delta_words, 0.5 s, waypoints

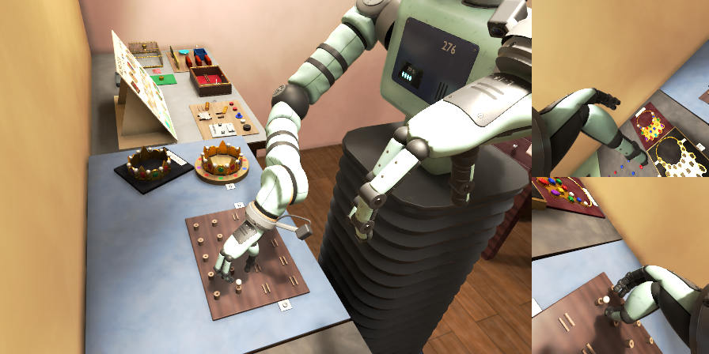R -21 590 460, -1 100 1, -85 0 -52, 27, tips 13 20 105, 20 59 105, 6 59 105. L 128 189 217, 0 100 0, 94 0 35, 81, tips 13 10 103, 18 -89 104, 3 -90 105. Base. Camera 651, 3 61 79, 100 -6 0

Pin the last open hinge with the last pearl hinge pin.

R right 1 down 13 near 4 tipnear 1t500500500i500500500m500500500 L away 1 tipaway 0 B500500500
